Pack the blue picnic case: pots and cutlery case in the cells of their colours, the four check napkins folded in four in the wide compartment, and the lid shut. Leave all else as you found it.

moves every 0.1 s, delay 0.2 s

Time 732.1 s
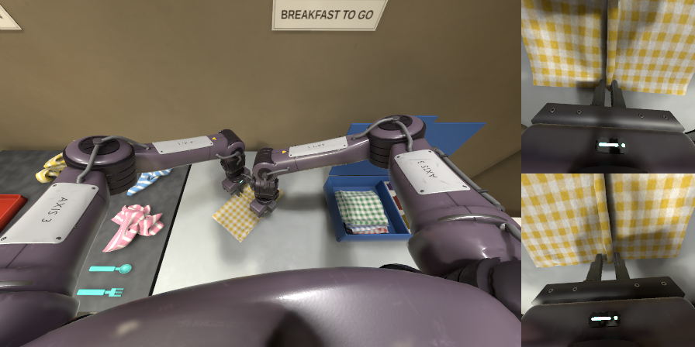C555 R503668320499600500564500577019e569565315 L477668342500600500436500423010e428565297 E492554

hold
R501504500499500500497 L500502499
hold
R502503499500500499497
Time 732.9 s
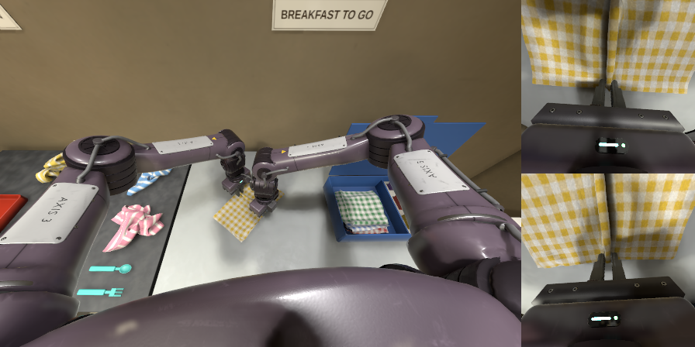C555 R503668320500600500563500577010e569565315 L477668342500600500436500423010e428565297 E492554

L500502499
R501503499500501499497
R501503499500501499507
R502503499500500499497 L500503499
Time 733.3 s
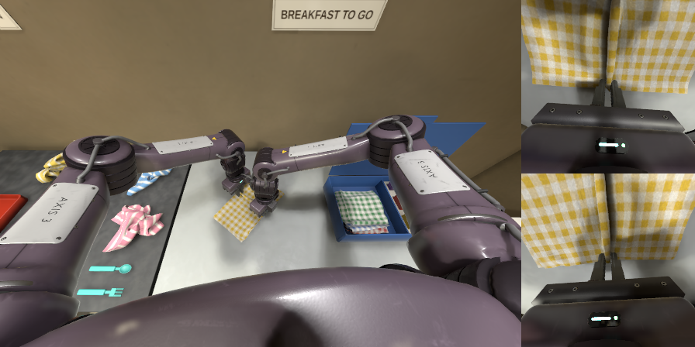C555 R503668320499600500564500577006e569565315 L477668342500600500436500423010e428565297 E492554

hold
hold
R501503499500500500507
R501503499500500500507
hold
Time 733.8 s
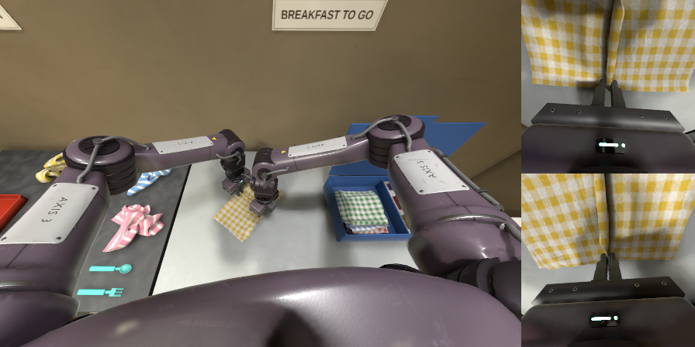C555 R503668320500600500564500577003e569565315 L477668342500600500436500423010e428565297 E492554

hold
hold
R501503499499500500490 L500503499500500500495
L500503499500500500495
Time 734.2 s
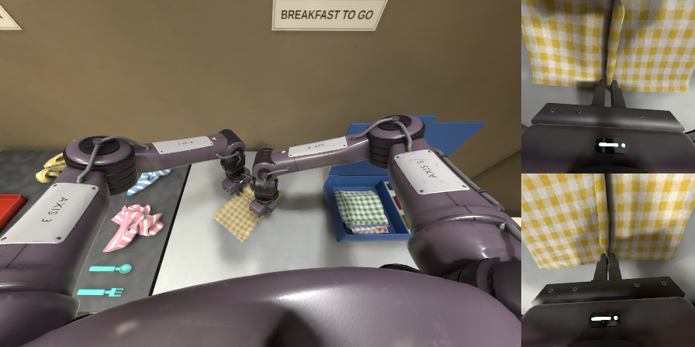C555 R503668320500600501563500577003e569565315 L477668342500600500436500423010e428565297 E492554

R502503499500501499500 L500503499500500500495
hold
hold
hold
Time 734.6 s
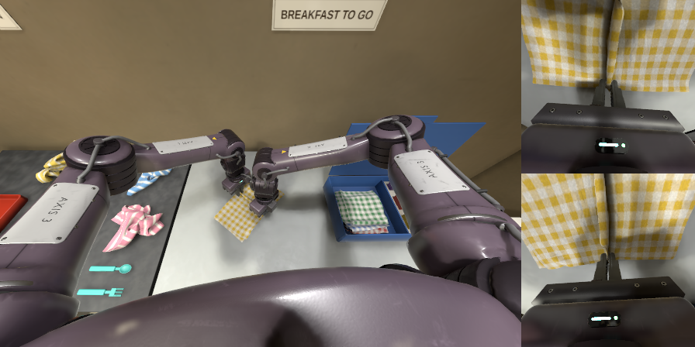C555 R503668320500600500564500577003e569565315 L477668342500600500436500423008e428565297 E492554

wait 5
R502497499 L499496499
R502490499 L499490499
R501485500 L500485500500500501500
R501484498 L500483499
R501484498 L500482498
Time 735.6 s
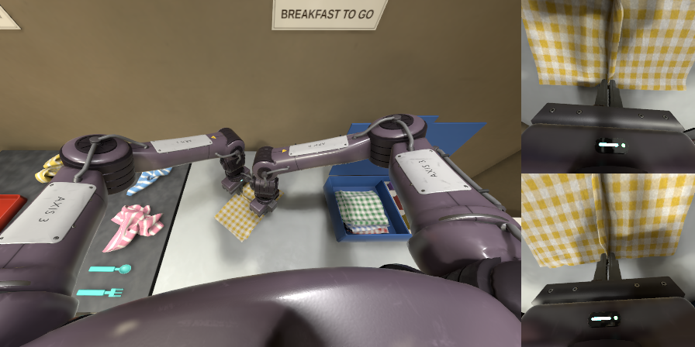C555 R503666319500600500564500577003e569564314 L477666341500600500436500423003e427564297 E492554

R500483498 L499483499
R500483499 L499483499
R500485499 L500484499
R500490499 L499491499
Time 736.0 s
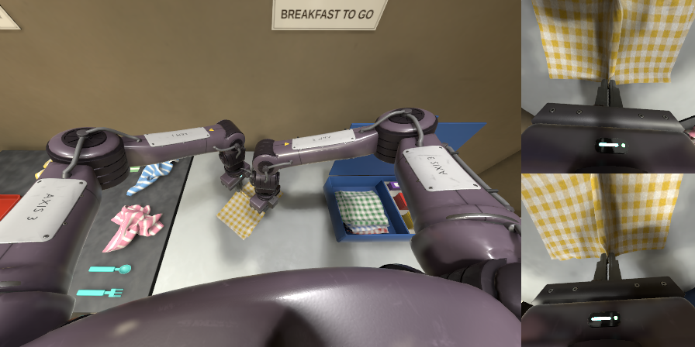C555 R503659319500600500564500577003e571561315 L477659341500600500436500423003e425560297 E492554

hold
L500499499
hold
hold
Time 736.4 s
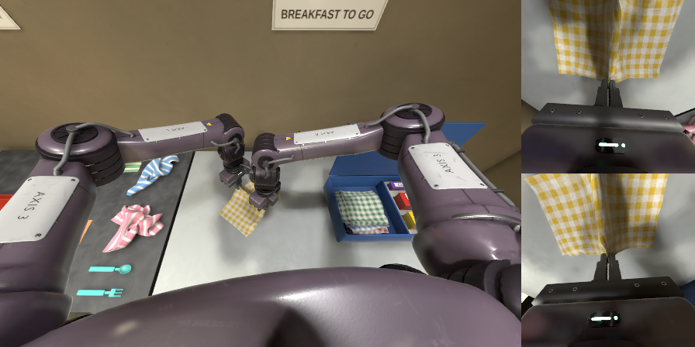C555 R504654319500600500564500577003e572559315 L477654341500600500436500423003e425558297 E492554

hold
hold
R500501498
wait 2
R501499499
hold
R500493499e499493501 L500493499e503491501
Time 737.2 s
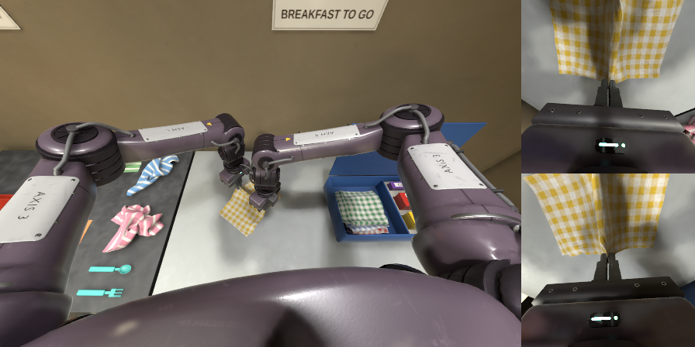C555 R503655319500600500564500577003e571559315 L477654341500600500436500423003e425558297 E492554

R500481499e499480502 L499481499e501482501
R500473499e498470502 L499473499e500477501
R500470499e497465500 L499471498e499473500
R500470499499500500500e497464498 L499471498e501477500
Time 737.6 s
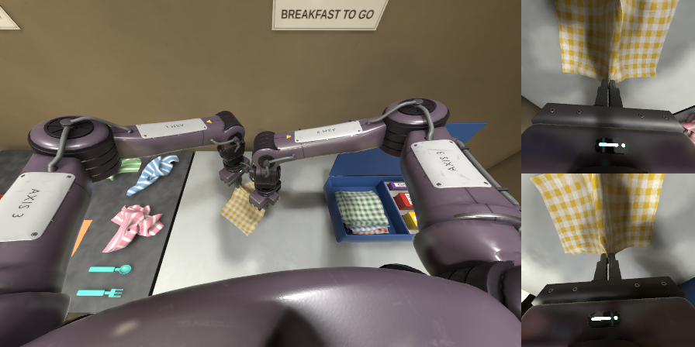C555 R504651319500600500564500577003e572555315 L477651341500600500436500423003e424553297 E492554

R500471499e499472497 L499471499500500500500e502477499
R500472499e500476496 L500472499e502477498
R500472499e500474495 L500472499e501481497
R500472499e501477494 L499472498e500483497
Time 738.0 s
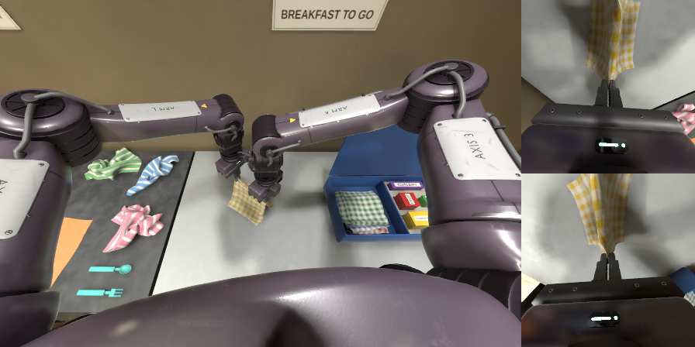C555 R504638319500600500564500577003e571540314 L477638341500600500436500423003e424542296 E492554

R500473500 L499473497e502480496
R501475501500496500500 L498476496500497500500e500478494
R502479503500490500500e501480493 L498479494500491500500e500480494
R503482504500487500500e500478492 L497482492500487500500e497486494
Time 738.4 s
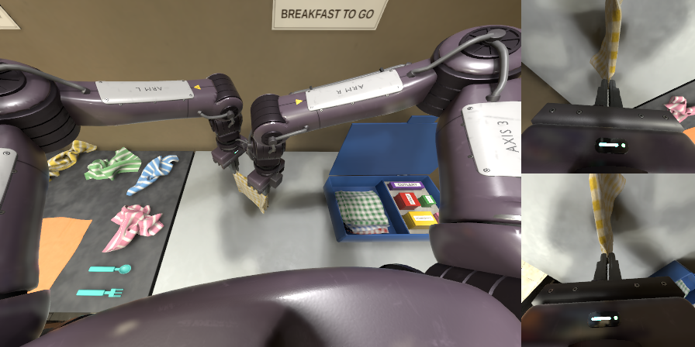C555 R504626320500600500564500577003e572530312 L477626341500600500436500423003e423533294 E492554

R503483505500486500500e501485493 L496483491500486500500e494489495
R503484505500486500500e503490495 L495484491500486500500e496487494
R504484506500486500500e502491495 L496485490499486500500e496488494
R504485506500486500500 L496485490499486500500e496490494
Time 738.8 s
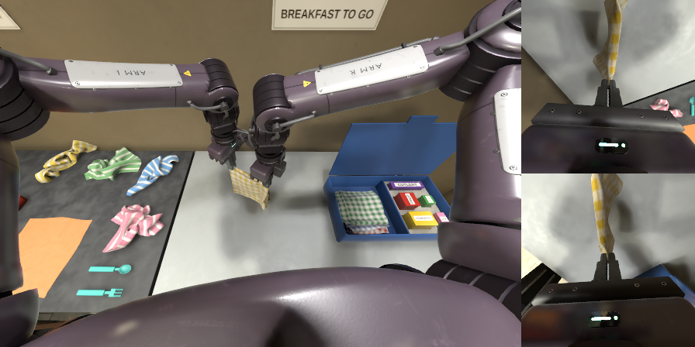C555 R505617322500600499549501587003e573522308 L475617338500600500451500413003e421525291 E492554

R503485506500486500500 L496484490500486500500e496487492
R502485506500486500500 L496485490500486500500e496488492
R500484507501484500500 L496485489500484500500e495490493
R499485508501483500500 L496485489500483500500e496489492
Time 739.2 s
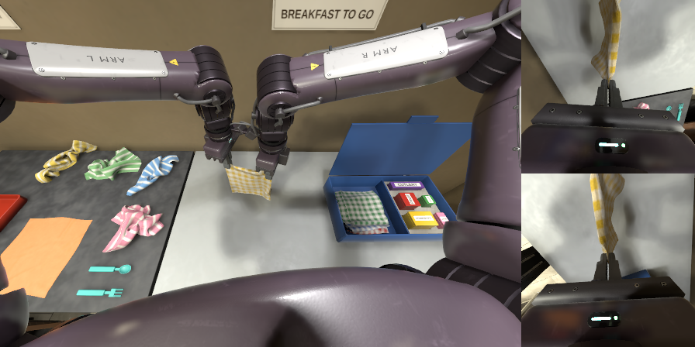C555 R506610325500600499529501596003e575518306 L473610334500600500471500404003e419519288 E492554

R498486509500483500500 L496486489500483500500e496489492
R498486509500483500500 L496487488500483500500e496491492
R499486509500483500500 L496486489500483500500e497489491
R499489507500487500500 L497489491499487500500e499491493
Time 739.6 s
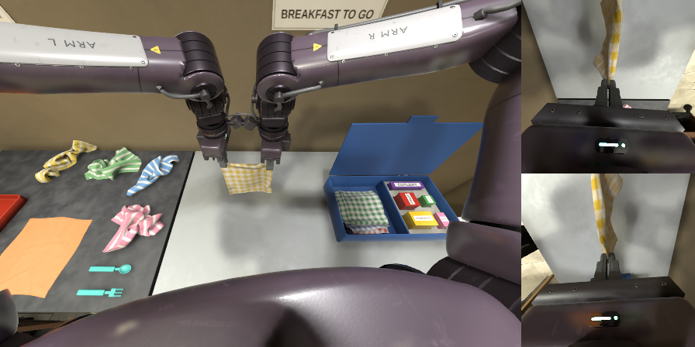C555 R506604329500600499504501600003e574514304 L472604330500600500496500400003e416514284 E492554

hold
L499499498500499500500
hold
hold
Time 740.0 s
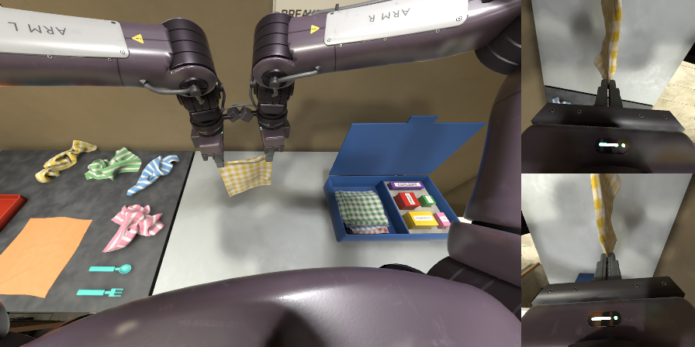C555 R505600332499600499485501599003e572511303 L471600327501600500514500401003e415510280 E492554

hold
hold
hold
hold
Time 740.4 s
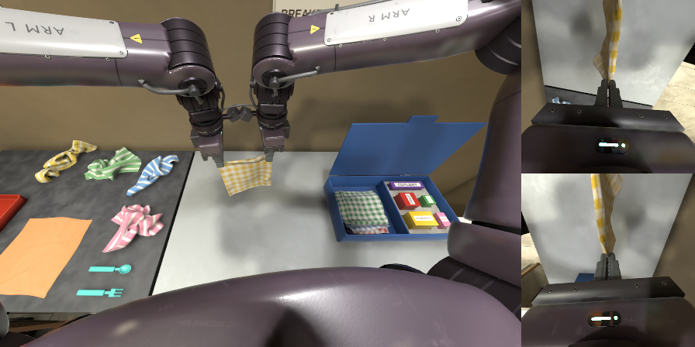C555 R505600332499600499485501599003e572511303 L471600327501600500515500401003e414510280 E492554

hold
hold
hold
hold
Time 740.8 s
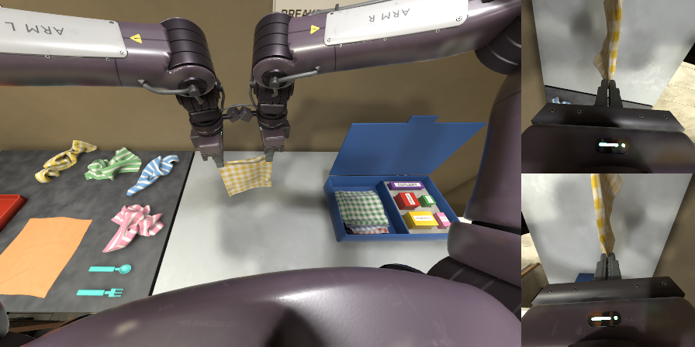C555 R505600332499600499485501599003e572511303 L471600327501600500515500401003e414510280 E492554

hold
hold
hold
hold
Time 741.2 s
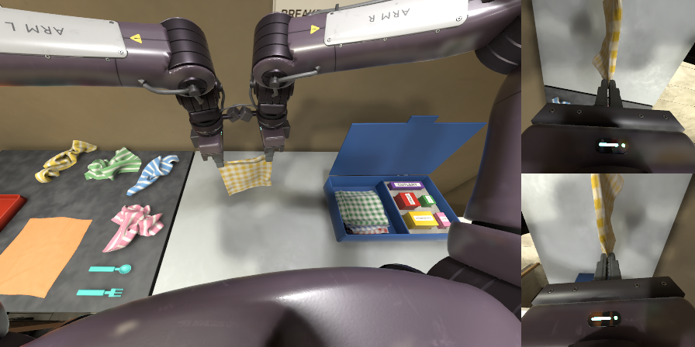C555 R505600332499600499485501599003e572511303 L471600327501600500515500401003e414510280 E492554

hold
hold
hold
hold
hold
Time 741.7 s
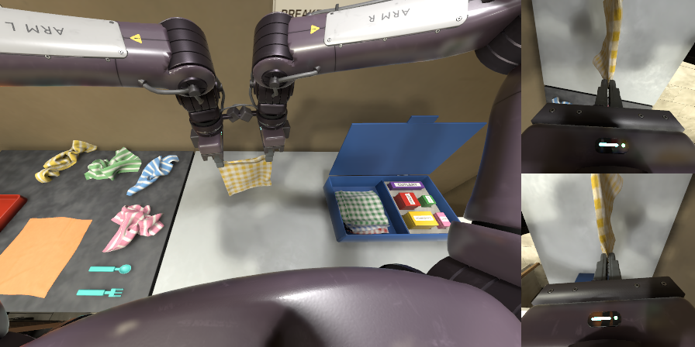C555 R505600332499600499485501599003e572511303 L471600327501600500515500401003e414510280 E492554

B500499500
B500496499
B499489497
B498479495
R505500499501500500500 B497470494
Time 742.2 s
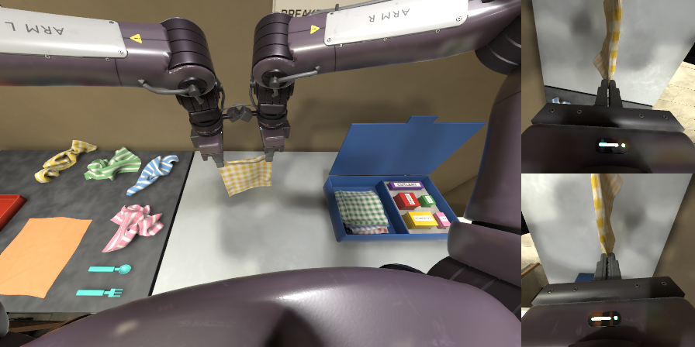C555 R506600332499600499485501599003e573511303 L471600327501600500515500401003e415510280 E492554

B497463492
B496457490
B495451489
B494447489
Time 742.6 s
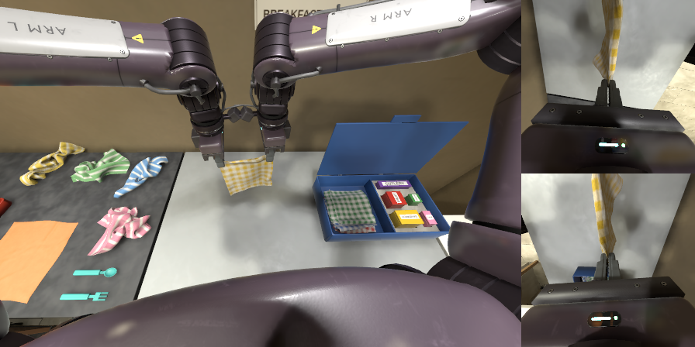C555 R506600332500600500485500599003e574511303 L472600327501600500514500401003e416510280 E492554

B494443488
B494440486
B494439486
R503500499 B494439486
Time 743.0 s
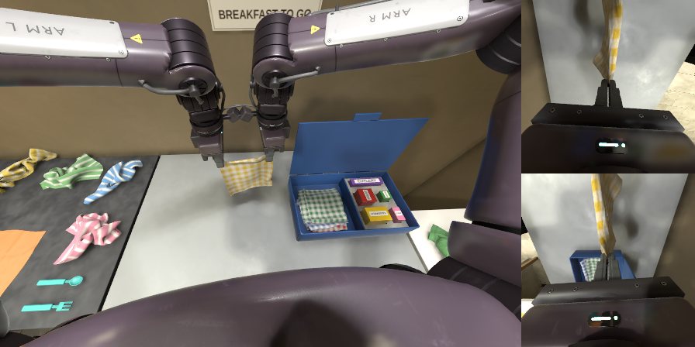C555 R506600332500600500485500599003e573511303 L471600327501600500514500401003e415510280 E492554

B494441487
B495444488
B495447488
B495452489
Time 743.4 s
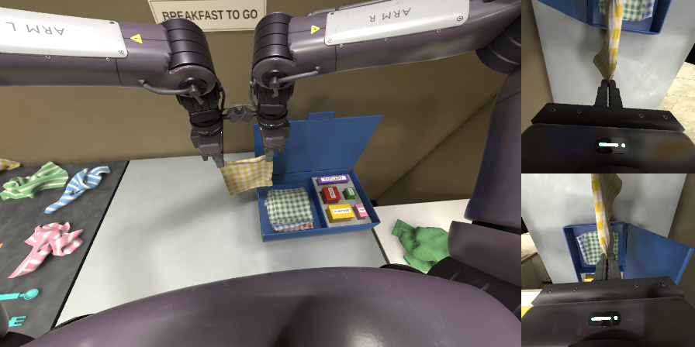C555 R505600332499600500485500599003e572511302 L471600327501600500514500401003e414510280 E492554

B496458491
B497465492
B497472493
B498480495
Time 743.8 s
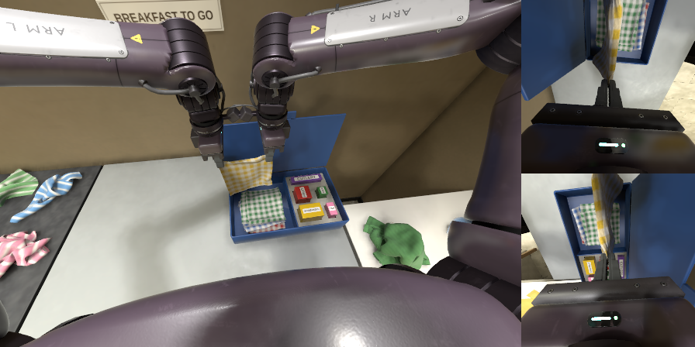C555 R505600332499600500485500599003e571511303 L471600327500600500514500401003e413510280 E492554

B499489498
hold
hold
hold
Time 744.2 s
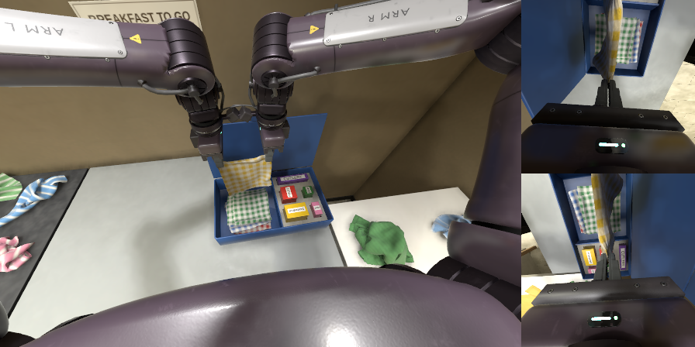C555 R505600332499600500485500599003e571511303 L470600327500600500514500401003e413510280 E492554

hold
hold
R502499499 L502499499
hold
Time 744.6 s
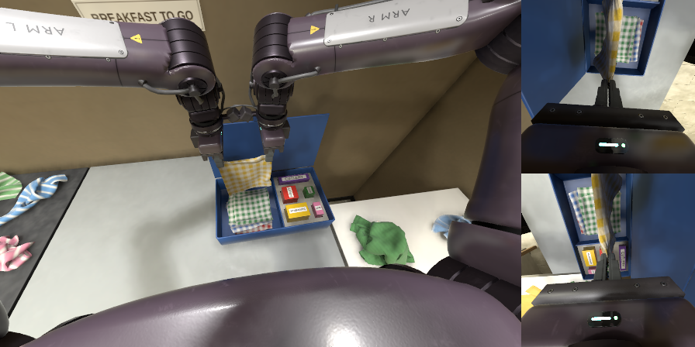C555 R506600332500600500485500599003e573511303 L471600327501600500514500401003e415510280 E492554

hold
hold
hold
hold
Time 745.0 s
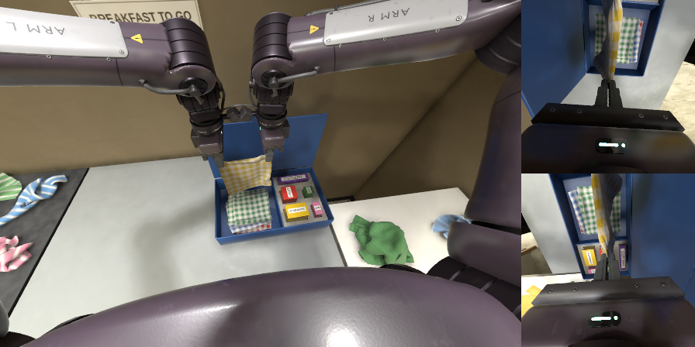C555 R505600332500600500485500599003e572511303 L471600327501600500514500401003e414510280 E492554

hold
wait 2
R499507500501499500500 L499506500501499500500
R498514502503499500500 L498513502502499500500
R498516504503499500500 L498516503503499501500
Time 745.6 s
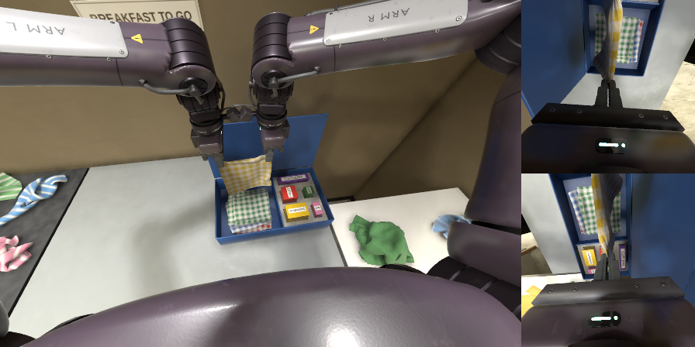C555 R505600332500600500485500599003e572511303 L471600327501600500514500401003e415510280 E492554

R497515504503499501500 L498515503503499501500
R498515503503500501500 L498515502503499501500
R498515503503500500500 L498515502503499501500
R498515503503499500500 L499515503503499501500
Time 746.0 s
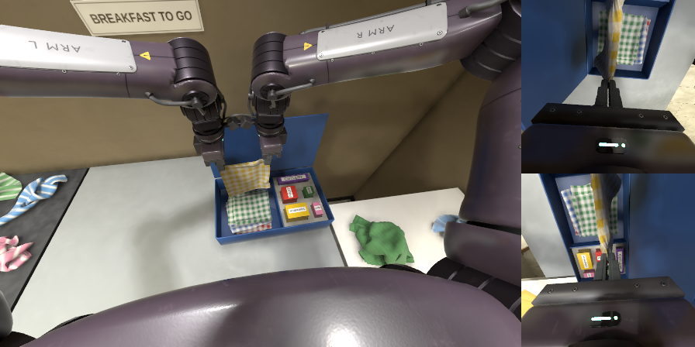C555 R504606334499600504484496599003e571514305 L470606328500600504516504401003e414513282 E492554

R498515503503499501500 L499515503503500501500
R498514504504499501500 L499514504504500500500
R499514505505500501500 L499514504504500500500
R498513505505500501500e495505503 L498514505505500501500e504505504
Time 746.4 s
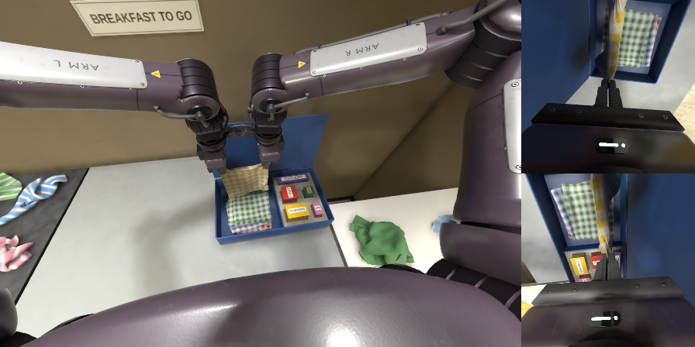C555 R503614336498600508483492598003e570517307 L469613330498600508517508402003e414516284 E492554

R499512506504500501500e494504503 L499513507505500501500
R499510510505500501500 L499509510505500501500
R498509513506500501500 L498508512505500501500
R497507514506500501500 L498507514506500501500
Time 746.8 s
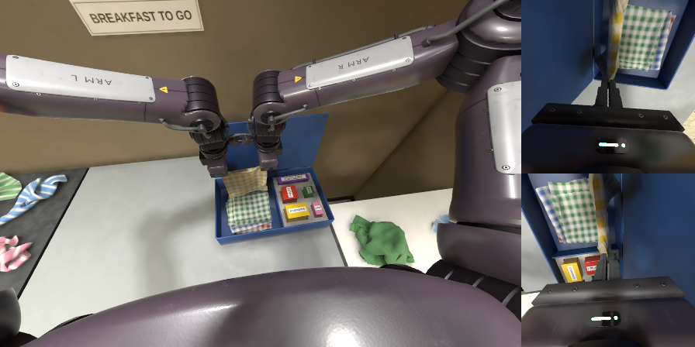C555 R502620339497599515483485597003e569519308 L469620333497599515517515403003e415518286 E492554

R498505514505500500500 L497506514506500501500
R499503508503500500500 L498503508
hold
hold
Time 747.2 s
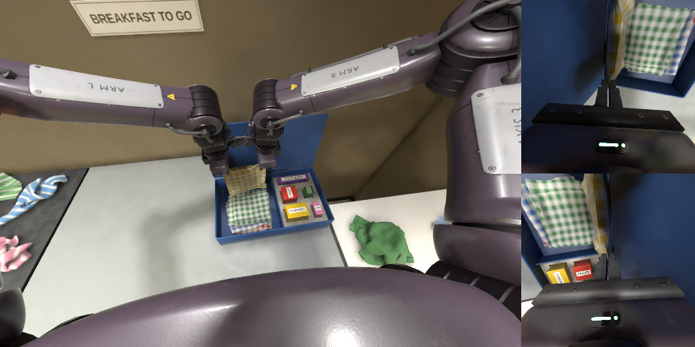C555 R501624346496597522483477596003e567522310 L468624340495597523517523404003e416521287 E492554

hold
hold
hold
hold
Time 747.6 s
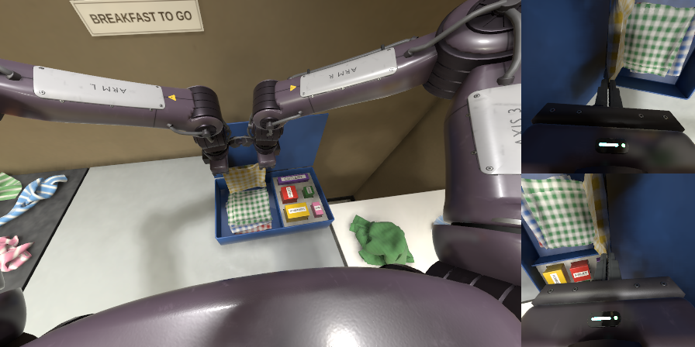C555 R501624346496597523483476596003e567522310 L468624340495597523517524404003e416521288 E492554

R499499499
L500499499
hold
R500499499
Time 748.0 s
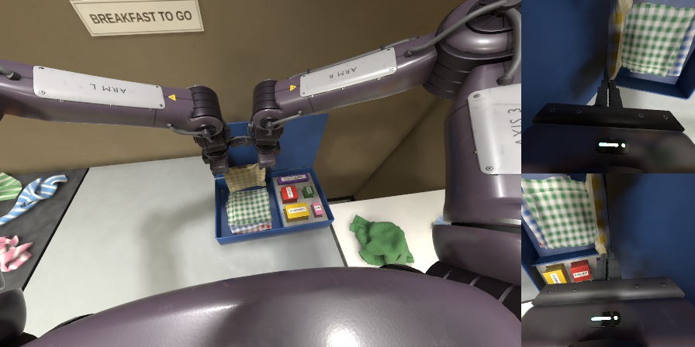C555 R501624346496597523483476596003e567522310 L468624340495597523517524404003e416521287 E492554

hold
hold
hold
hold
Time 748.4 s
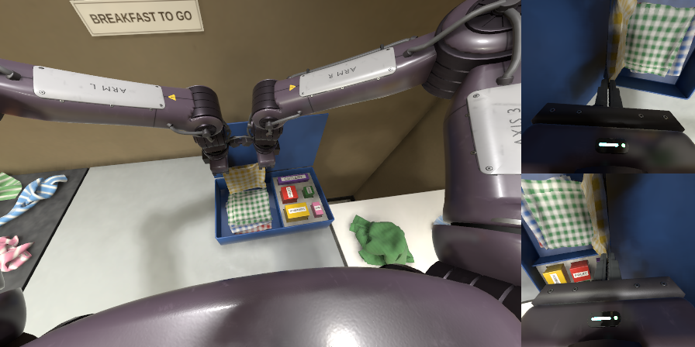C555 R501624346496597523483476596003e567522310 L468624340495597523517524404003e416521287 E492554

hold
hold
hold
hold
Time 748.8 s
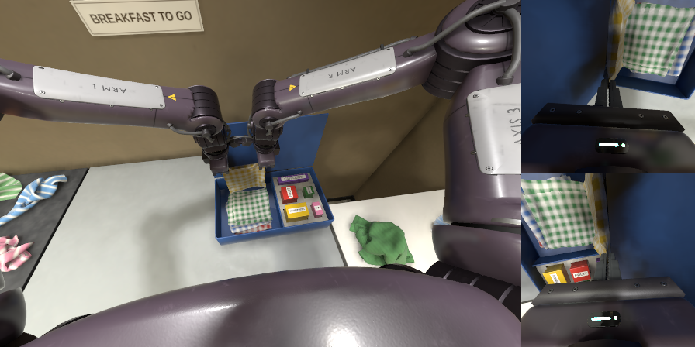C555 R501624346496597523483476596003e567522310 L468624340495597523517524404003e416521287 E492554

hold
hold
hold
hold
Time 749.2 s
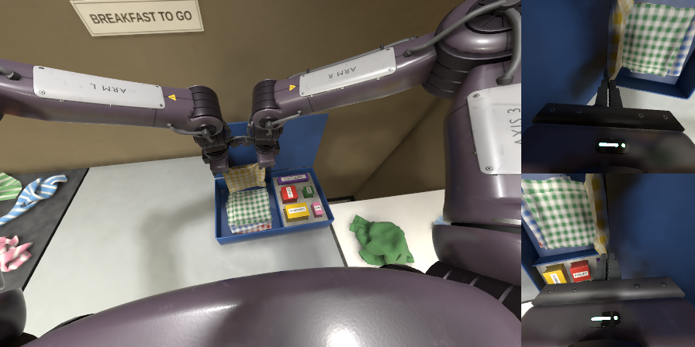C555 R501624346496597523483476596003e567522310 L468624340495597523517524404003e416521287 E492554

hold
hold
R500505496501500500500 L499506496501500500500
R500511492 L499512492501500499500
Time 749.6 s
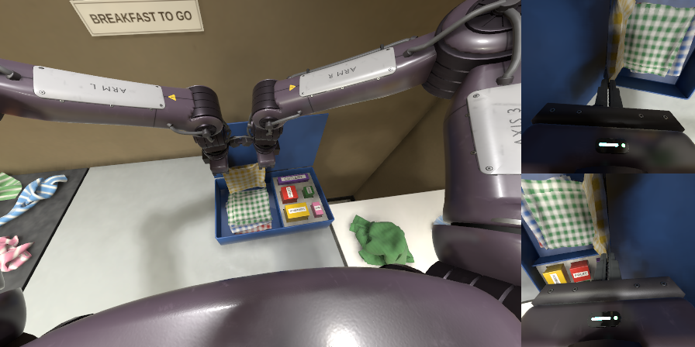C555 R501624346496597523483476596003e567522310 L468624340495597523517524404003e416521287 E492554

R500512489 L500511490
R501509488499499500500 L501508488499500500500
R502506487 L502506486
R503505486499500500500 L502505486499500500500
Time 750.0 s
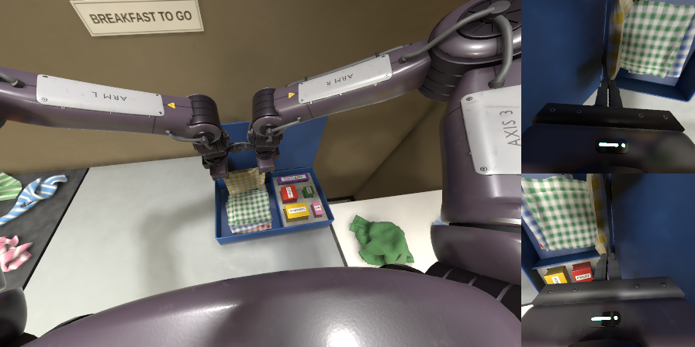C555 R501628344496597524483476596003e567524311 L467628338496597524517524404003e415523288 E492554

R503505486498500500500 L502506486498500499500
R502506486498500500500 L502507486e502501501
R502508486498500500500e497502501 L502508486498500500500e503502502
R502510486498500499500 L502509486497500500500
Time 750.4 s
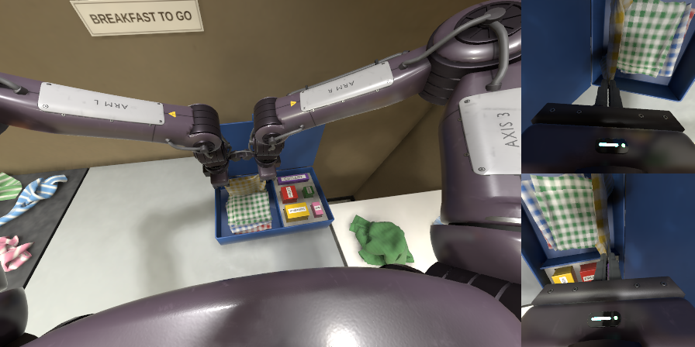C555 R502631338496598522483478596003e568525311 L468631332497598522517522404003e414524288 E492554

R502511486497500499500 L502511486497500500500
R502512485497500500500 L502512485497500500500
R502511485497500500500 L502511485497500499500
R503511485 L502511485497500499500
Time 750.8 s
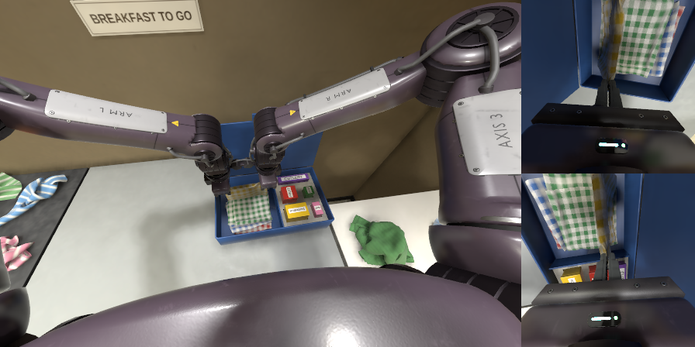C555 R503635332497598518482482597003e567526312 L469635327497598518517518403003e415526289 E492554

R502512485498500499500 L502512485
R502512486497500499500 L502512485498500500500
R502512487497500500500 L502512487497500499500
R502512487497500500500 L502512488497500499500
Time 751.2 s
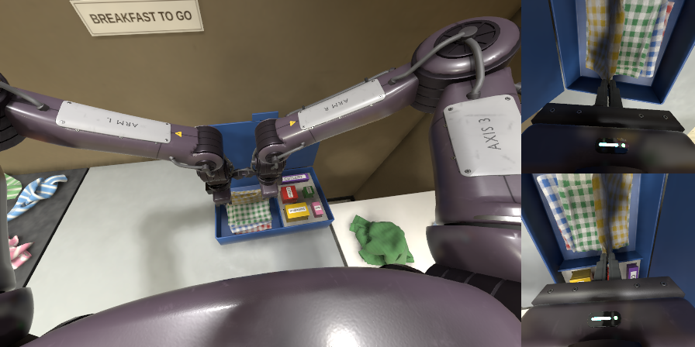C555 R504641326497599514483486597003e567530313 L470641320498599514517514403003e414529290 E492554

R502512487497500499500 L502513487497500500500e504507504
R502512488497500499500 L502512487497500500500e505506504
R502513488497500500500 L502512488497500499500
R502513487497500500500 L502513488497500499500
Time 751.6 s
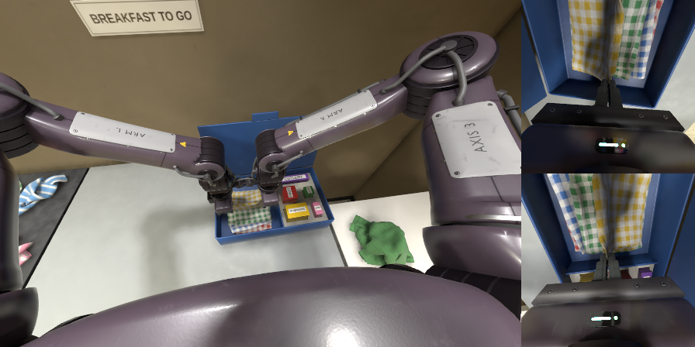C555 R505646321498600509482491598003e566533314 L471647315499600509517510402003e415533291 E492554

R502512487497500500500 L501512488497500500500
R501512488497500499500 L502512487497500500500e500515503
R502512488497500499500e502518502 L502512488497500499500e494520501
R502512488497500500500e504519502 L501512489497500499500e495518500
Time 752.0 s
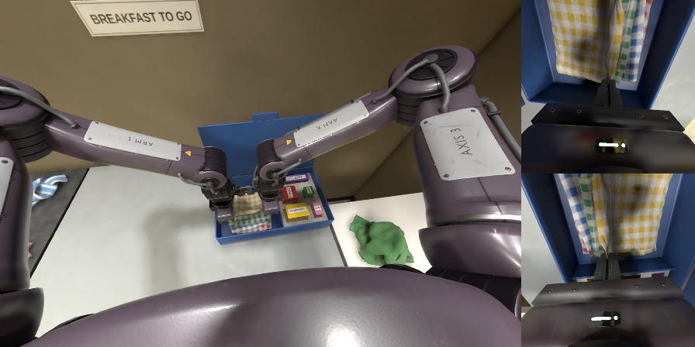C555 R506652316499600504482495598003e565538315 L472652310499600505517505402003e416537293 E492554

R501507493498500500500e501510501 L501507492
hold
hold
hold
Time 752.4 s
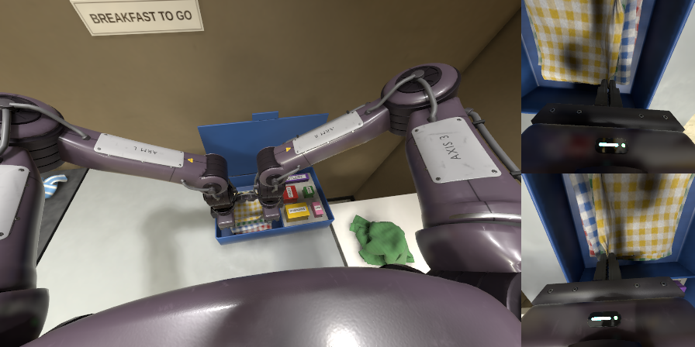C555 R506657311500600500482500598003e566543316 L473657305500600501517501402003e414543293 E492554

hold
R500499499500500500514 L500499500500500500514
hold
L500500499
hold
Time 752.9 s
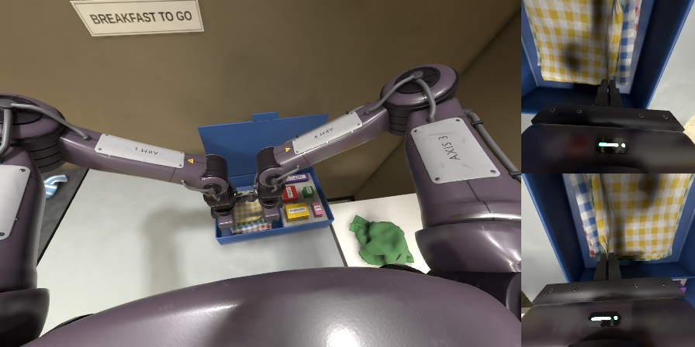C555 R506657312500600500482500598003e566544316 L473657305500600501517501402003e414543293 E492554

hold
R500500499 L500499499
hold
hold
